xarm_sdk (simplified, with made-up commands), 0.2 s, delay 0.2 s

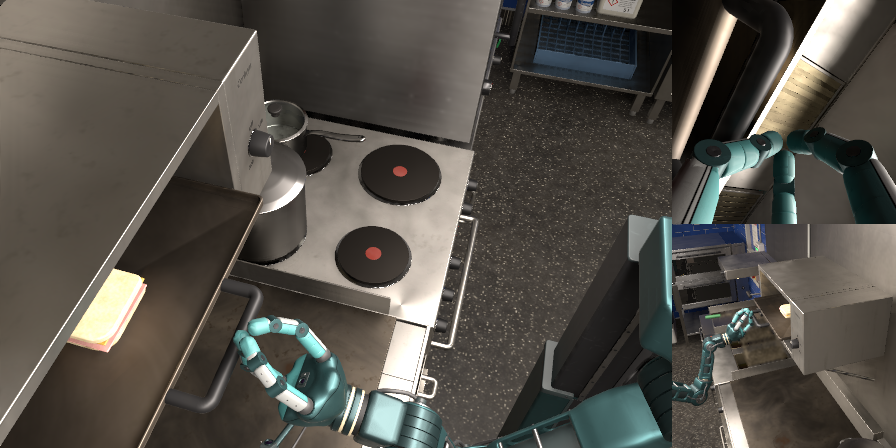R 233 -541 1536, 0 -64 77, 0 77 64, 6, tips 0 -11 152, 10 6 152, -10 6 152. Camera 554 -345 2187, -61 -18 -77, -29 96 0
arm.set_servo_cartesian([233.3, -540.6, 1536.1, 39.7, 0.0, -0.3])
arm.set_gripper_position(37)
arm.move_thumb(0.0, -10.5, 152.0)
arm.move_index(10.3, 6.0, 152.1)
arm.move_middle(-10.4, 6.0, 152.1)

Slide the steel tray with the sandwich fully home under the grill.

arm.set_servo_cartesian([233.0, -588.0, 1535.1, 39.8, 0.1, -0.4])
arm.set_gripper_position(54)
arm.move_thumb(0.0, -15.0, 153.3)
arm.move_index(10.4, 6.5, 152.3)
arm.move_middle(-10.5, 6.5, 152.3)
